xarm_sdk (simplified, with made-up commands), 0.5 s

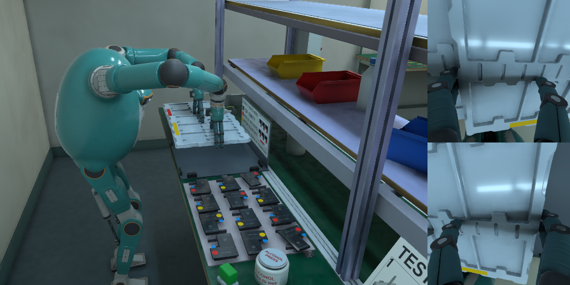R 443 -240 98, 1 19 -98, -2 -98 -19, 126, tips 0 -75 145, 12 76 146, -12 75 146. L 420 -8 97, 1 -18 -98, -1 -98 18, 126, tips 0 75 145, 12 -74 146, -12 -75 146. Base. Camera 89 -1653 709, 22 89 -40, 97 -23 1
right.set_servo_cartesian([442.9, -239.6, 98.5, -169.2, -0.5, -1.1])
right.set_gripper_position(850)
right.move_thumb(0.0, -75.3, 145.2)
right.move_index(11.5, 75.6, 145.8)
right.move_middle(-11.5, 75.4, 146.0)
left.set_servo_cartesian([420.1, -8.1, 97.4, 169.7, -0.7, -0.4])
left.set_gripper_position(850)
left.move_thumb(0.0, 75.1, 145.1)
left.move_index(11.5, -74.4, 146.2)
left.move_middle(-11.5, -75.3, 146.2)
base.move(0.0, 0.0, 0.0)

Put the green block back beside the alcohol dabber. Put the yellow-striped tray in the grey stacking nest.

right.set_servo_cartesian([446.4, -328.9, 92.5, -168.8, -0.3, -1.0])
right.set_gripper_position(799)
right.move_thumb(0.0, -75.2, 145.0)
right.move_index(11.5, 60.8, 150.9)
right.move_middle(-11.5, 61.7, 151.1)
left.set_servo_cartesian([426.4, -108.1, 91.5, 169.0, -0.9, -0.9])
left.set_gripper_position(793)
left.move_thumb(0.0, 75.1, 145.0)
left.move_index(11.5, -62.0, 150.1)
left.move_middle(-11.5, -61.1, 151.1)
base.move(-0.2, 0.1, 0.0)
